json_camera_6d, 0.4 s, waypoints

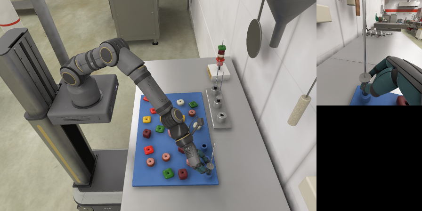R 179 219 774, 73 55 41, -15 71 -68, 1, tips 13 29 104, 13 49 105, 5 37 58. Base. Camera 794, -7 -70 -71
{"arm": {"position": [0.179, 0.219, 0.774], "rotation": [0.668, -0.437, -0.602, -0.148, 0.715, -0.683], "gripper": 0.001, "thumb": [0.013, 0.029, 0.104], "index": [0.013, 0.049, 0.105], "middle": [0.005, 0.037, 0.058]}, "base": [0.000, 0.000, 0.000]}

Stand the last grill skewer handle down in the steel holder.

{"arm": {"position": [0.203, 0.143, 0.800], "rotation": [0.676, -0.437, -0.593, -0.141, 0.714, -0.686], "gripper": 0.001, "thumb": [0.014, 0.041, 0.100], "index": [0.015, 0.037, 0.101], "middle": [0.005, 0.037, 0.055]}, "base": [0.000, 0.000, 0.000]}
